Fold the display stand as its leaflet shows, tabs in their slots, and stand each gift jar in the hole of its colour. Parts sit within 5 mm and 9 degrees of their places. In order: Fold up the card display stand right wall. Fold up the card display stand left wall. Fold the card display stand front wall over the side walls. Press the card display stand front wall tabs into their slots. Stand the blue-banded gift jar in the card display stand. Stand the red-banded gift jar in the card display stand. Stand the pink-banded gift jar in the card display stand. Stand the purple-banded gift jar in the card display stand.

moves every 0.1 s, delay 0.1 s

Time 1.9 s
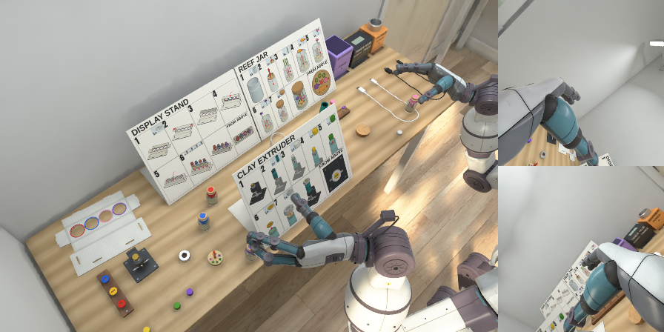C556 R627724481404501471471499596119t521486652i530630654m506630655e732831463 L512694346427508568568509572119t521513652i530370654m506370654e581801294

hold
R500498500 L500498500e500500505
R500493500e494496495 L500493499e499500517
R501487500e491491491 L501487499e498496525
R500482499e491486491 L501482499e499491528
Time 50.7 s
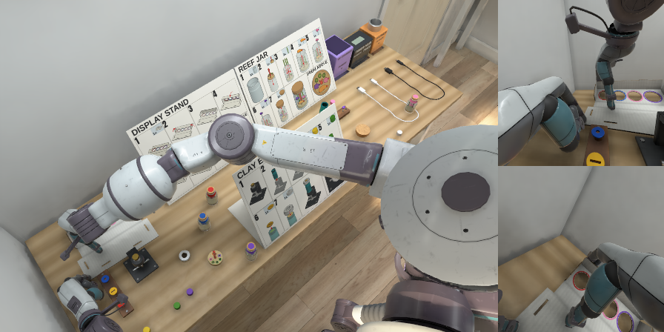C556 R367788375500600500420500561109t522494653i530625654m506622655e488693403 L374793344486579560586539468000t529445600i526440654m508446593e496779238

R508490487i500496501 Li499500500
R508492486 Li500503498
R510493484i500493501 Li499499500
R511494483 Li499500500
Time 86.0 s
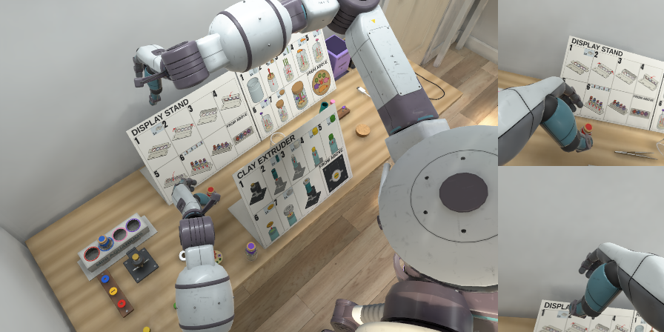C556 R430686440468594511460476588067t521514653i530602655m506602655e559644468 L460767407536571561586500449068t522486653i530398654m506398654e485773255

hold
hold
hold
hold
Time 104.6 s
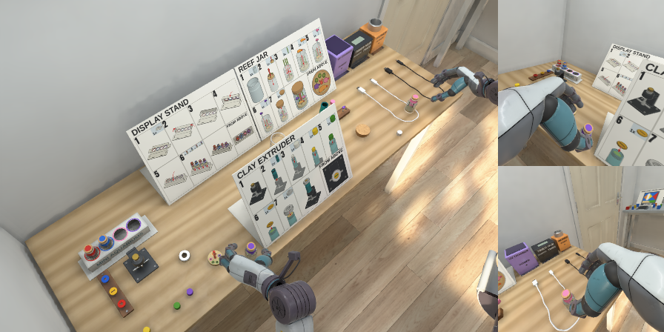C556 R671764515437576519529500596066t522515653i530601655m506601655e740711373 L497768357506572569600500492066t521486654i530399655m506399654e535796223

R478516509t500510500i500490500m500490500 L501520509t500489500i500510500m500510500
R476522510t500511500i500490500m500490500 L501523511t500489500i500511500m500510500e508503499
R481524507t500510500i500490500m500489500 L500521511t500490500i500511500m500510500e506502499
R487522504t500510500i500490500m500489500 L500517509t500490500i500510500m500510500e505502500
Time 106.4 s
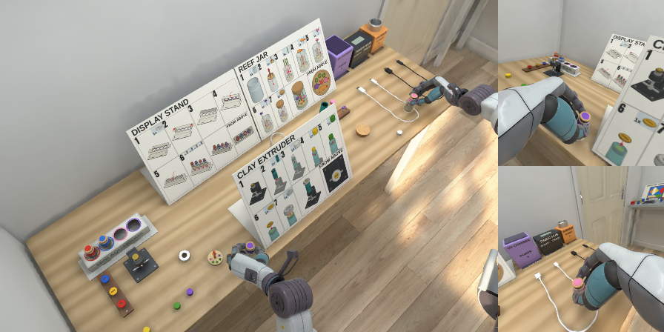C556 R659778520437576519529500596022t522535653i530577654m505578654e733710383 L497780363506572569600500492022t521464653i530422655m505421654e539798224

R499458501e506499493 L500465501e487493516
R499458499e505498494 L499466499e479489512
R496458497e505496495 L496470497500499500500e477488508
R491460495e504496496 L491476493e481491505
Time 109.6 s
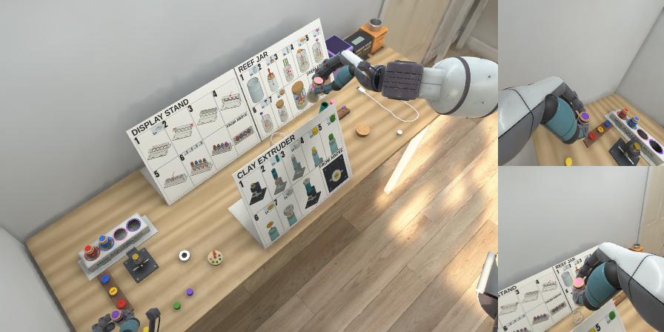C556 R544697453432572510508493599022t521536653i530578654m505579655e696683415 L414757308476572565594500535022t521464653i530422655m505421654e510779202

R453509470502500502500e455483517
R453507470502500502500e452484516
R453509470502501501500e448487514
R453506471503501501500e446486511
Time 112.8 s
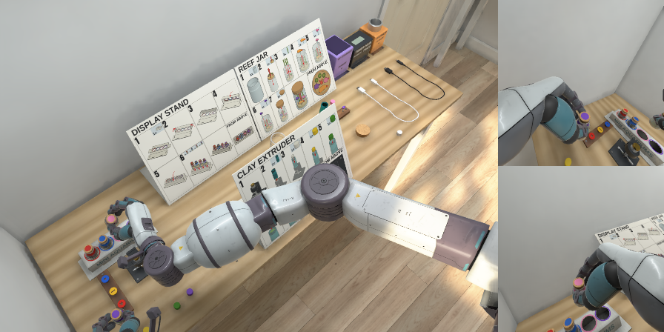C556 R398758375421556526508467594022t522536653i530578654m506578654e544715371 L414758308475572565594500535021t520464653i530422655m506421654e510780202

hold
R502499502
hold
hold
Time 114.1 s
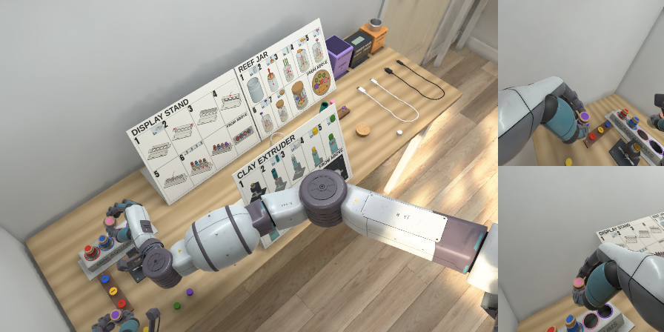C556 R398759375421554527508465593022t522536653i530578654m506578654e544717370 L414757308475572565594500535021t520464653i530422655m506421654e510779202

R502524498
R501520498e498509493
R502515499e499506496
R502511498e500505497
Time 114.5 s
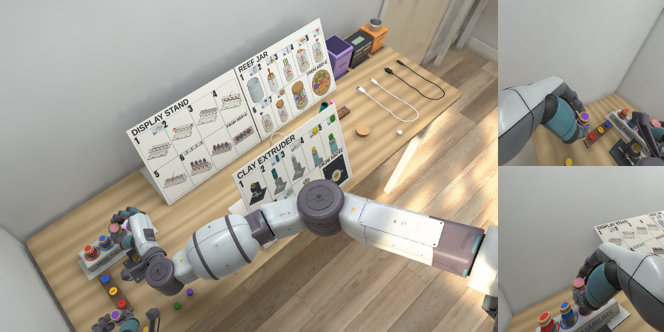C556 R398769375421554529509463593022t521536653i530577654m506579654e544721367 L414757308475572565594500535021t520464653i530422655m506421654e510780202

R503508496e501504498
R504506495e502505500
R504503495e503507501 Lt503484496i499511497
R502502498497500498500e504507502
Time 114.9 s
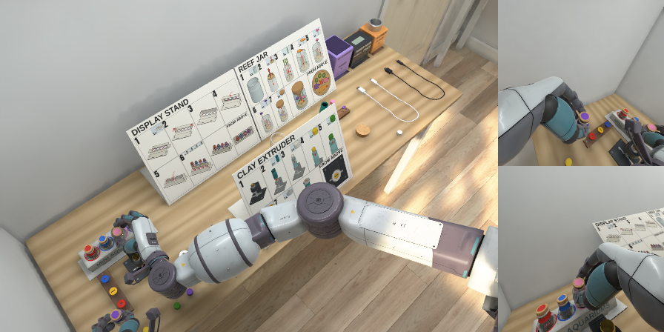C556 R400772373421554529509463593022t521536653i530577654m506579654e545724367 L414757308475572565594500535021t520464653i530422655m506421654e510779202

R497499503492500493500e502502502
R494499508488500489500
R493500509486500488500
R493501509486500489500
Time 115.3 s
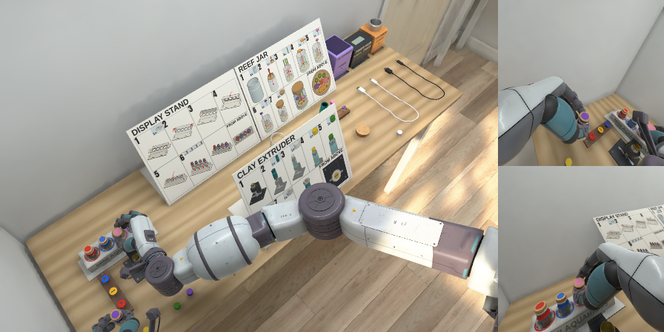C556 R399772374428566521505475597022t521536653i530577654m506579654e544723367 L414757308475572565594500535021t521464653i530422655m506421654e510779202

R492503510487500489500
R493506508489500491500
R496509505493500494500
R499512503
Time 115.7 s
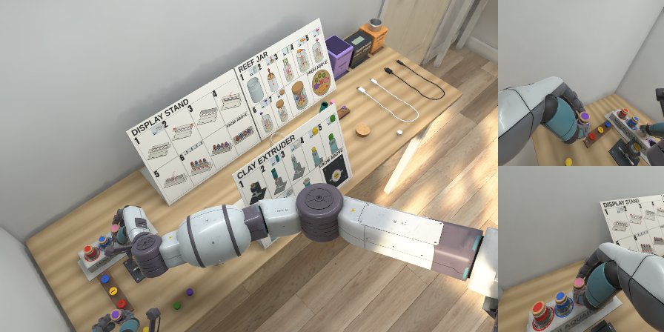C556 R396775377438578508503492600022t521536653i530577654m506579654e541721363 L414757308475572565594500535021t521464653i530422655m506421654e510779202

R499510501e498500495
R500507501500500500500e498499497
R500503500t502515496m500492497e499500499
hold
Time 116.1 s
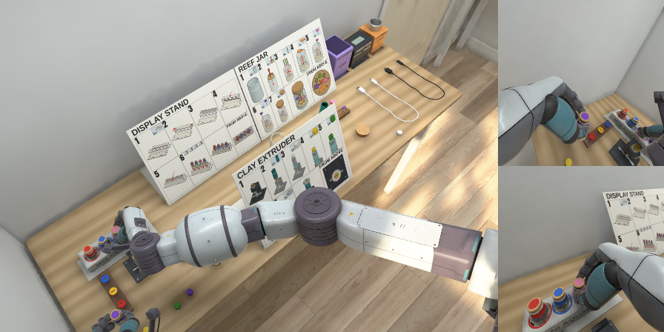C556 R396779378439579508503493600022t521536653i530577654m506579654e541721362 L414757308475572565594500535021t521464653i530422655m506421654e510779202

hold
hold
R500500500
hold
hold
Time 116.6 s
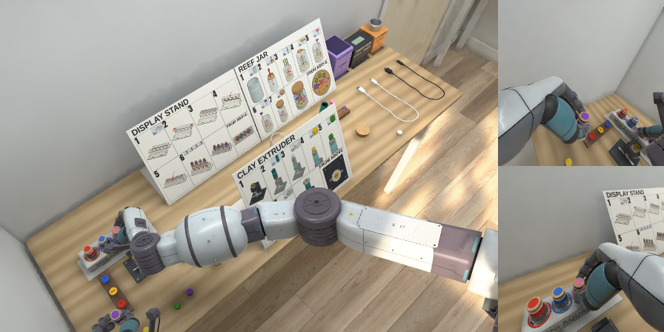C556 R396780378439579507503493600022t521536653i529578654m506578654e541721361 L414757308475572565594500535021t521464653i530422655m506421654e510779202

hold
R501499500
hold
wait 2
Le503503506
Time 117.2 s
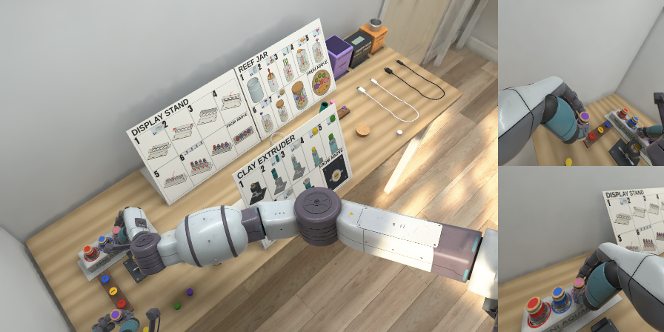C556 R396780378439579507503493600022t521536653i529578654m506578654e541721362 L414757308475572565594500535021t521464653i530422655m506421654e510779202

Le509510516
Le514514524
R501500500 Le516515527
L500499500e516514528
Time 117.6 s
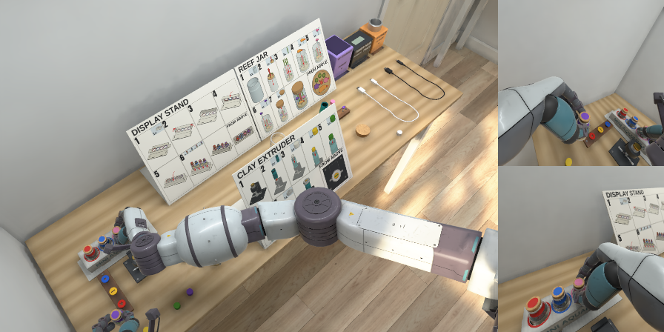C556 R396780378439579507503493600022t521536653i529578654m506578654e541721362 L414757308476572565594500535021t521464653i530422655m506421654e515785210

Le517513529
Le515510526
hold
hold
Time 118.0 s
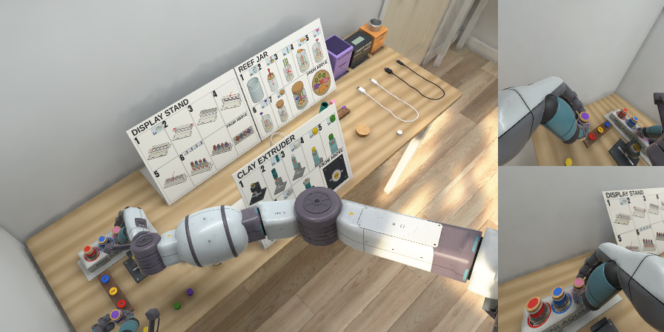C556 R396780378439579507503493600022t521536653i529578654m506578654e541721362 L414757308476572565594500535021t521464653i530422655m506421654e521789219

hold
hold
hold
R500500500t502514497i500491497m500493497
R500501500t501506499i500496499m500497499
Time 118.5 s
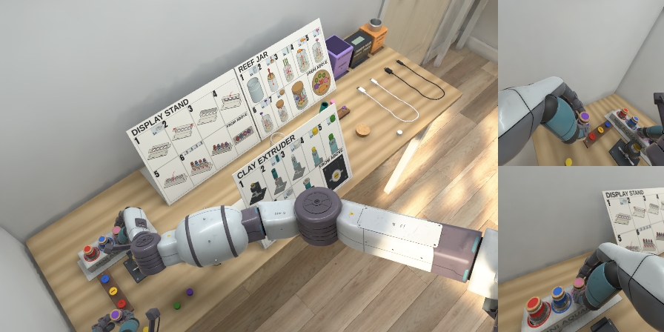C556 R396780378439579507503493600022t521536653i530578654m506578654e541722362 L414757308476572565594500535021t521464653i530422655m506421654e521789219

Rt499500500i500501500m500501500
R500500500t499500500
R500499500t500499500m500501500
R500497500i500500499m500501500
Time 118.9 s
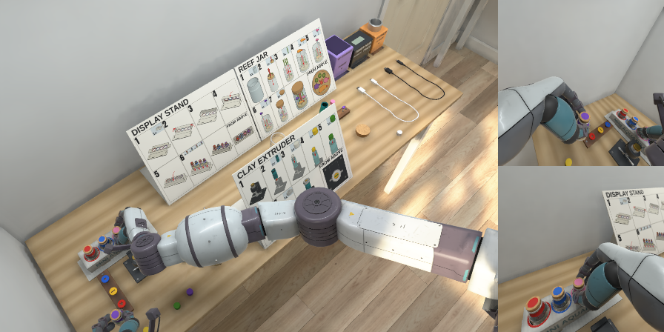C556 R396780378439579507503493600024t521534653i530580655m506579654e541722362 L414757308476572565594500535021t521464653i530422655m506421654e521789219

R502488500t500498500i500502500m500502500
R504479500t500494499i500507500m500507500
R505473500t500491500i500510500m500510500
R505473499t500490500i500511500m500511500
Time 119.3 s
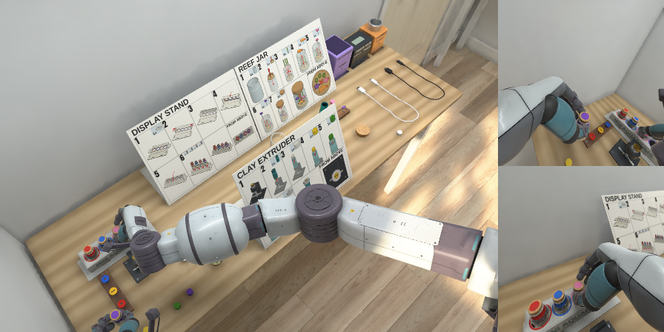C556 R397775378439579508503493600030t521532653i530582655m505582654e542720365 L414757308476572565594500535021t521464653i530422655m506421654e521789219

R507471501t500490500i500511500m500511500e505486516
R509468502t500490500i500510500m500510500e507483519 L499500503
R514461506t500491500i500509500m500509500e511482524 L497496520500504502500
R519457507t500495500e514482528 L496493540500508504500
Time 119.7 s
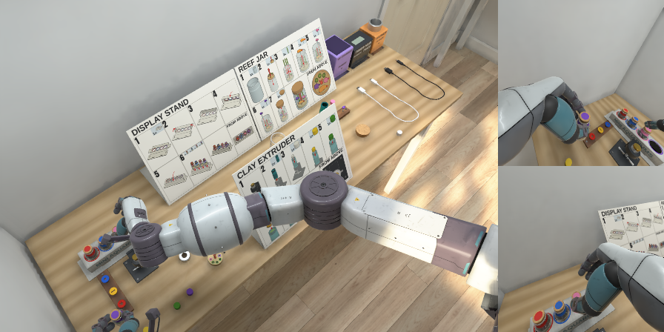C556 R400760378439579508503492600061t521517653i530598654m505598654e546713374 L413757309476572565594500535021t521464653i530422655m506421654e520788221

R522453510e516480529 L495491549501510505500
R523456511e517481527 L494491551501510505500
R524456512e518481527 L494490550501510505500
R526459513e520482527 L494492549501510505500
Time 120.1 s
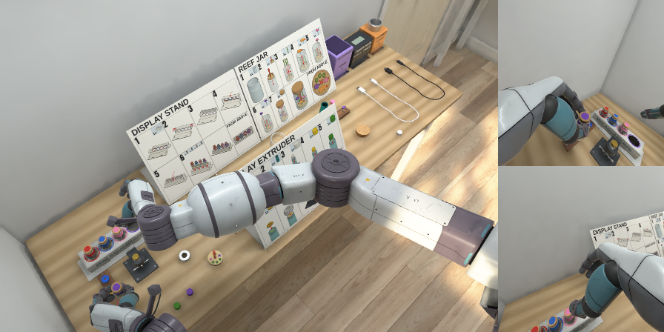C556 R409743382439579508503492600068t521514653i530602654m505602654e551707383 L411754327480570569597506522021t521464653i530422655m506421654e515784228

R529462515e522483527 L494494547502510505500
R530463517e524484526 L495493545502510505500
R533466519e527486527 L496496541502511505500
R535468521e529487527 L495498538502512506500
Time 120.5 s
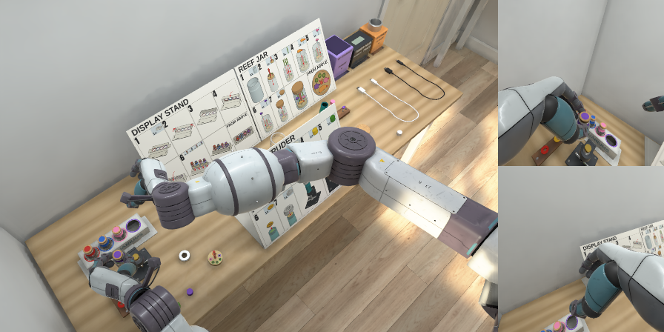C556 R420727387439579508503492600068t521514653i530602654m505602654e561700395 L409751347486568572599512508021t521464653i530422655m506422654e509779237

R536470522e530487526 L495501534502514507500
R536470523e531487525 L495502530502515508500
R536470523e532487523 L496505526502516508500
R536470522e532488521 L496507524503517507500
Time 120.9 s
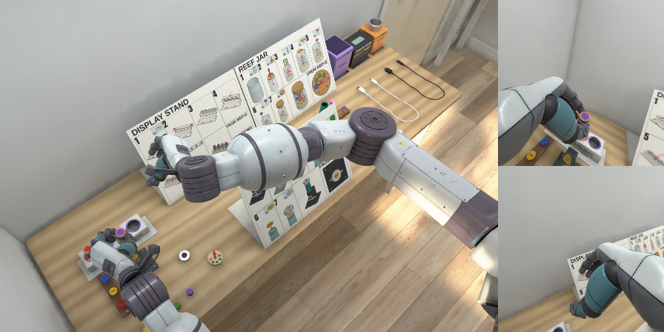C556 R435713397439579508503492600068t521514653i530602654m505602654e574694406 L407751363494566575597521489021t521464653i530422655m506422654e503773240

R536468522e533487520 L496506523503517507500
R535473521e530488517 L496509522502516507500
R522483513 L496508523502516508500
R507493505 L495507522503516508500
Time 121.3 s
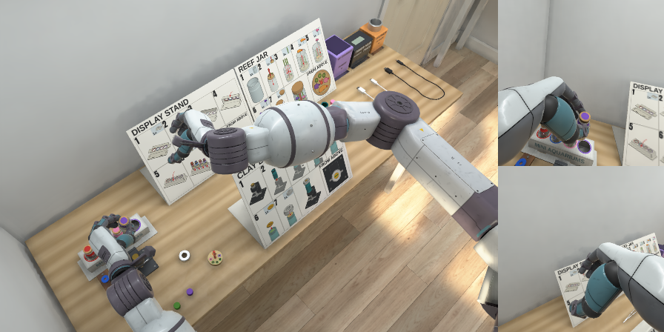C556 R452700406439579508503492600068t521514653i530602654m505602654e589689415 L406755374507564576587533464021t521464653i530422655m506422654e494763239

L494510521502516507500
L494509520502515506500
L497503514502509504500
L500500505501503502500
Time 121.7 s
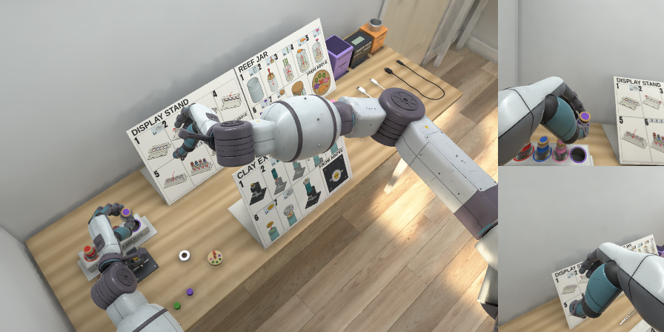C556 R452700407439579508502492600068t521514653i530602654m505602654e589689415 L404758383518563576574542447021t521464653i530422655m506422654e489755246

R502499500
hold
hold
hold
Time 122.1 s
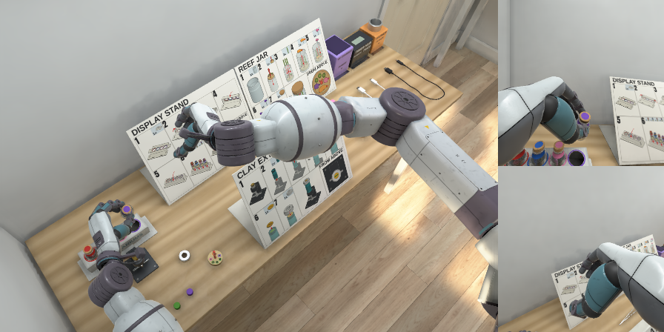C556 R453699407439579508502492600068t521514653i530602654m505602654e589689415 L405757383517563576573544447021t521464653i530422655m506422654e489755246

R499501501 L500501501
L501500501
R500500500
hold
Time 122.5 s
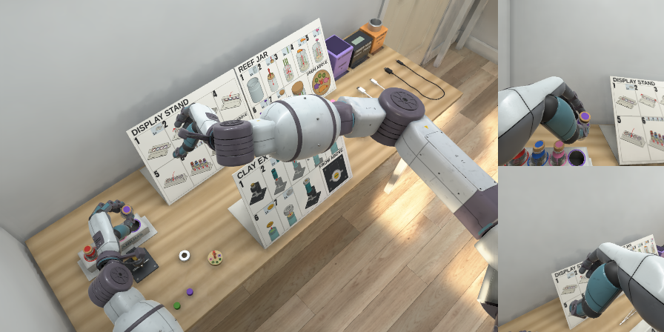C556 R452700407439579508502492600068t521514653i530602654m505602654e589689415 L405758384518563576573543447021t521464653i530422655m506422654e489755246

hold
hold
L500511497501501500500t501485496i500511496
L500521494
L501525495501500500500
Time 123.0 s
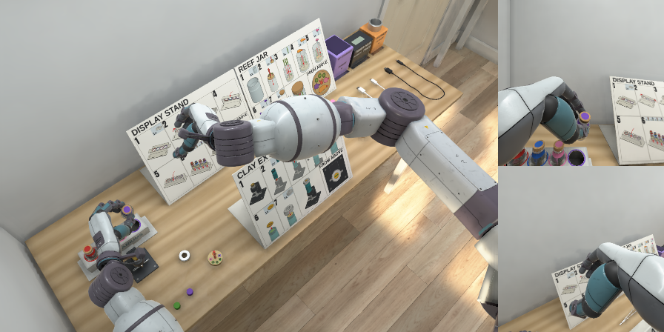C556 R452700407439579508502492600068t521514653i530602654m505602654e589689415 L405761383518563576572544447021t521464653i530422654m506422654e491757246

L501521498
L501518498
L501513498
L502509497
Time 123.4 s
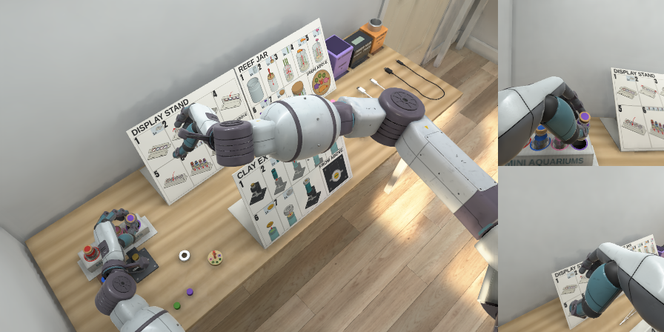C556 R452700407439579508502492600068t521514653i530602654m505602654e589689415 L405769382518562576572544447021t521464653i530422654m506422654e493759246

L503508496
L504505495
L504502496499500499500
L500501501495500495500
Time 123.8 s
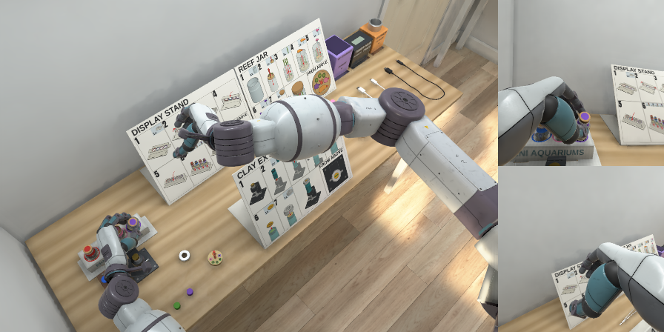C556 R452700407439579507502492600068t521514653i530602654m505602654e589689415 L407772380518562576573544447021t521464653i530422654m506422654e494762244

L495501506490501491500
L492500509487501489500
L492502510485500488500
L492504510485499489500
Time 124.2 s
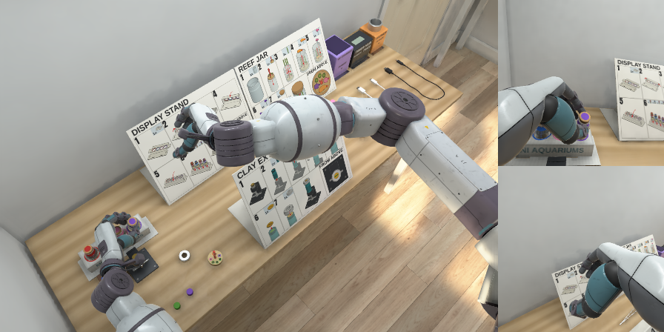C556 R452700407439579508502492600068t521514653i530602654m505602654e589689415 L405773382527569567577526441021t520464653i530422654m506422654e488750250

L492506509487499490500t503484496m500506498
L494510506491500493500
L496512503495500497500
L498511501497500499500
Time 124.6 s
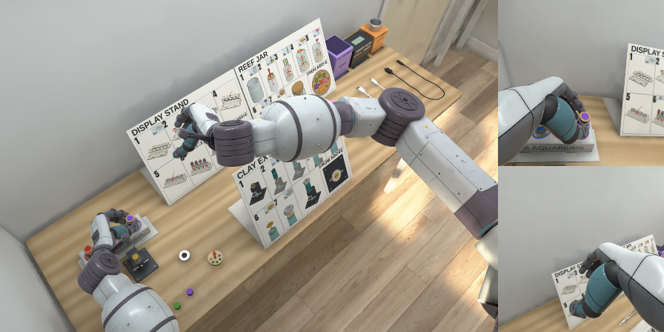C556 R452700407439579508502492600068t521514653i530602654m505602654e589689415 L403776385536574556579507439021t521464653i530422654m506422654e485741259

L499508501
L499505500
L500504500
hold
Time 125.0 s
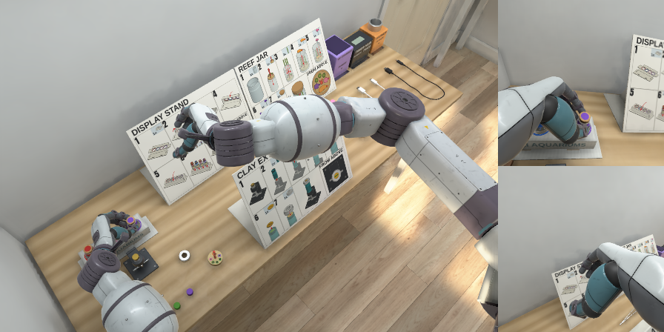C556 R452700407439579508502492600068t521514653i530602654m505602654e589689415 L402780385537575554579505439021t521464653i530422654m506422654e485740261

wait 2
L500502500t501492498i500506498m500503499
L500503500t499500500i500501500m500499500
L500502500t500501500i500499500
hold
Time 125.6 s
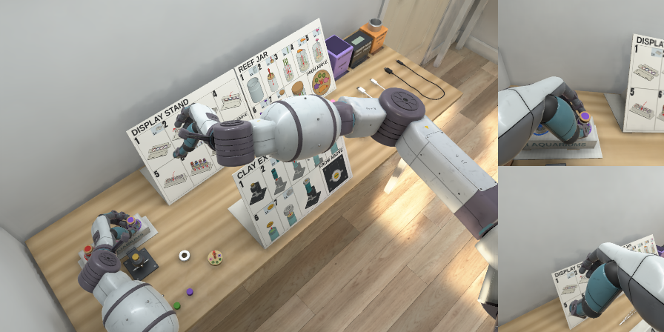C556 R452700407439579508502492600068t521514653i530602654m505602654e589689415 L402780385537576554579505439023t521465653i530421655m506422654e485740262

L500500500t500501500i500499500m500498500
L500497500t500501500
L499490499t500505500i500495500m500495500
L498481498t500508500i500492500m500492501
